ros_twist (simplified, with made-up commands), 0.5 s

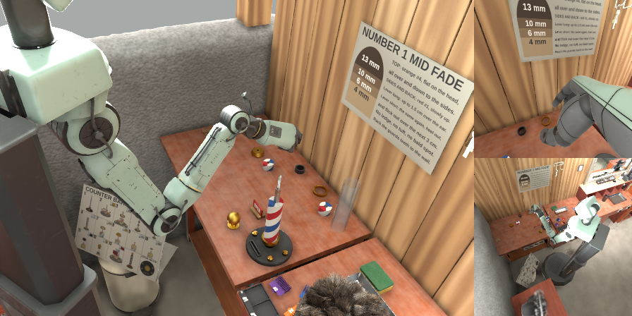R 671 -211 1055, 61 10 -79, 29 -95 11, 38, tips 19 17 149, 19 96 150, 8 52 89, -13 48 80. Base. Camera -323 -575 1836, 68 37 -64, 51 -86 5

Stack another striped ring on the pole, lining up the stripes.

twist: {linear: {x: 0.167, y: 0.096, z: -0.201}, angular: {x: -0.06, y: -0.03, z: 0.80}}
gripper: {position: 0.038}
thumb: {thumb_x: 0.000, thumb_y: 0.000, thumb_z: 0.000}
index: {index_x: 0.000, index_y: 0.000, index_z: 0.000}
middle: {middle_x: 0.000, middle_y: 0.000, middle_z: 0.000}
ring: {ring_x: 0.000, ring_y: 0.000, ring_z: 0.000}
cmd_vel: {linear: {x: 0.000, y: 0.000}, angular: {z: 0.000}}
